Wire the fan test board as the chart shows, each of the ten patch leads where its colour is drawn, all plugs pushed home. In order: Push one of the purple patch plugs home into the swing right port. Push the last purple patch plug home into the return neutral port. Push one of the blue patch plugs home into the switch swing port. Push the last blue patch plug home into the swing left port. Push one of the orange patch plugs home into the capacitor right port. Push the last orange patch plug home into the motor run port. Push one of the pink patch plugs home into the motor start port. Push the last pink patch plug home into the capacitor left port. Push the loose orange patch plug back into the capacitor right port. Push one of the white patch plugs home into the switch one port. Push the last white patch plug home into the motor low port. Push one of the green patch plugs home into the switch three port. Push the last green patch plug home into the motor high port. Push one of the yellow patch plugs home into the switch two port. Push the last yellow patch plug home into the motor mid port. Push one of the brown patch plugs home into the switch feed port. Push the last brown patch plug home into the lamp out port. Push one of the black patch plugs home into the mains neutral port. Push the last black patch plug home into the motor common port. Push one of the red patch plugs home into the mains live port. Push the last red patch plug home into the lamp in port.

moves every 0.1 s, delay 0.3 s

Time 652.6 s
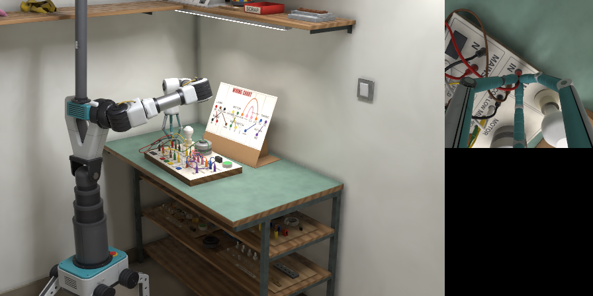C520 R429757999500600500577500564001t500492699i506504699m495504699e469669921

R500514499
R500516499
hold
hold
hold
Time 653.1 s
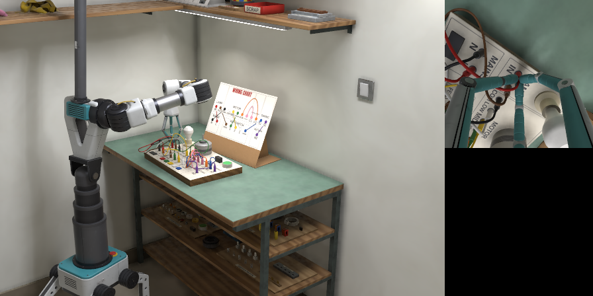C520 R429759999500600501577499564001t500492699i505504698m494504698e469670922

R500511499
R500509499
R500505499
R500501499m510494497
R500496499t500504498i495496498m505496498
R500491499t500500499i500499500m500499500
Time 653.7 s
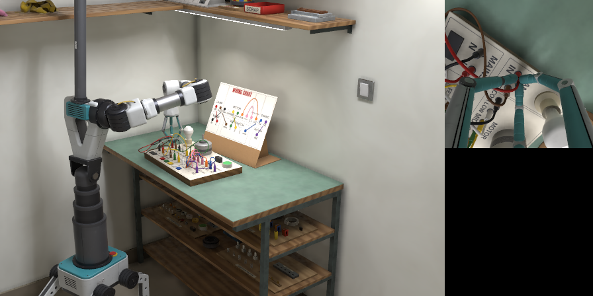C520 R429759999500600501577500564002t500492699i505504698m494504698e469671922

R500484499t500491500i509505501m491505501
R499476499t500490501i511507501m488507502
R498467499t500491501i510506501m490506501
R497461499t500498500i503502500m497501500e498484494
R496454497t500496500i504502500m496502500e497479492
